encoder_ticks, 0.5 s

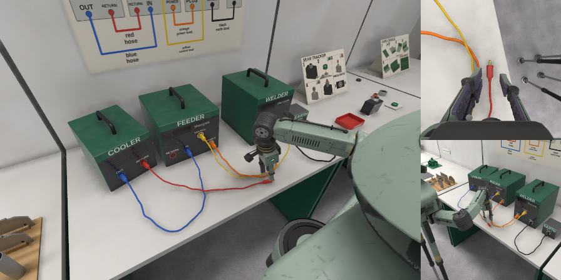R joints 92 110 -80 124 103 -96 137, 555 -220 919, -6 -22 -97, -97 24 1, 36. Torso joints 621. Base. Camera 170 253 1552, 68 -37 -63, -48 -88 0
3090,3301,1133,3459,3222,951,3611,36,621,0,0,2048

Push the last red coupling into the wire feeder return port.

3084,3291,1116,3462,3205,959,3615,28,621,0,0,2048
